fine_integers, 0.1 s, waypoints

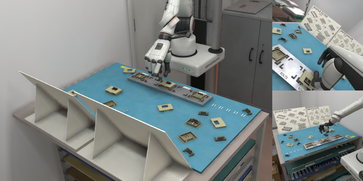R 506 182 89, 5 6 -100, 99 14 6, 16, tips 24 40 155, 25 93 157, 9 62 106, -14 57 94, -30 55 85. Base. Camera 1700 1137 904, -63 -60 -50, -66 75 -7
50619,18203,8875,-20542,-23694,-1239,1630,2433,3994,15488,2453,9333,15691,896,6174,10580,-1407,5721,9375,-3035,5523,8463,0,0,0

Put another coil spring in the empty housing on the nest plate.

52777,17774,8892,-20446,-23800,-1269,1222,2461,4209,15462,2448,8801,15696,895,6182,10602,-1416,5754,9337,-2995,5525,8479,3,9,4
